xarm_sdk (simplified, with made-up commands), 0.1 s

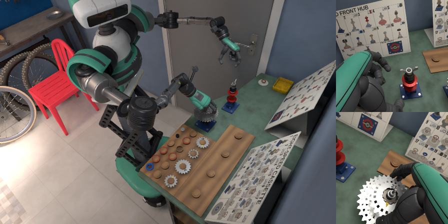R 443 -2 137, 6 29 -96, 94 -34 -4, 83, tips 15 -2 124, 24 97 125, 6 96 125, -10 42 58, -22 41 53. L 525 213 251, -8 -42 -90, -98 19 -1, 40, tips 15 -9 117, 15 -85 118, 6 -43 75, -9 -40 66, -21 -39 60. Base. Camera 567 -792 995, -26 62 -74, 95 28 -10
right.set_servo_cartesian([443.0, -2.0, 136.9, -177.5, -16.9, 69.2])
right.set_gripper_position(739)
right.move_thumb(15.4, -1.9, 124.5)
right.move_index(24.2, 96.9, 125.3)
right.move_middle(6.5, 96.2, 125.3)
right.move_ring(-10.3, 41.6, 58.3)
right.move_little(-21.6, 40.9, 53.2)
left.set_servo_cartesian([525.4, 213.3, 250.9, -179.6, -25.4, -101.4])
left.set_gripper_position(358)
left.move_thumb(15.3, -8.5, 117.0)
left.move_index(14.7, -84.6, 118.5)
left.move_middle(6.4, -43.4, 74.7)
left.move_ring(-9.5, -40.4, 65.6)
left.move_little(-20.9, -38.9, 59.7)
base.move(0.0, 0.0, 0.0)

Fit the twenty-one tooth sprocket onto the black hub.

right.set_servo_cartesian([443.2, -2.0, 136.6, -178.2, -17.7, 69.4])
right.set_gripper_position(608)
right.move_thumb(15.5, 3.6, 125.1)
right.move_index(23.9, 94.2, 125.5)
right.move_middle(6.6, 94.7, 125.5)
right.move_ring(-10.5, 41.9, 58.2)
right.move_little(-21.1, 40.9, 53.1)
left.set_servo_cartesian([525.3, 213.1, 251.0, -179.6, -25.4, -101.4])
left.set_gripper_position(356)
left.move_thumb(15.8, -9.0, 117.0)
left.move_index(15.1, -84.1, 118.0)
left.move_middle(6.4, -43.4, 74.6)
left.move_ring(-9.5, -40.4, 64.6)
left.move_little(-20.7, -38.8, 59.7)
